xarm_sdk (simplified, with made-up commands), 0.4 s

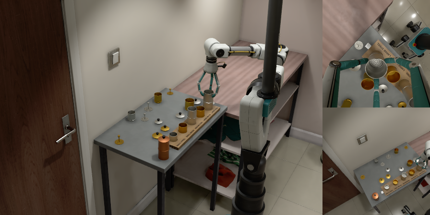R 417 -390 112, 0 1 -100, -21 98 1, 52, tips 0 -32 198, 27 17 198, -29 17 199. Base. Camera -365 1523 1223, 43 -75 -51, -87 -50 0
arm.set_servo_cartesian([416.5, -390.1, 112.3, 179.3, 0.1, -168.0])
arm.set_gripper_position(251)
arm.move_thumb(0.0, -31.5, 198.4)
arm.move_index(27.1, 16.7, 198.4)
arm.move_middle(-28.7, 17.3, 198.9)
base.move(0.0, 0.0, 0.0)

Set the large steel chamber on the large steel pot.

arm.set_servo_cartesian([415.7, -390.0, 109.9, 179.3, 0.0, -168.0])
arm.set_gripper_position(189)
arm.move_thumb(0.0, -32.6, 198.4)
arm.move_index(28.1, 16.8, 198.4)
arm.move_middle(-28.8, 17.3, 199.9)
base.move(0.0, 0.1, 0.0)
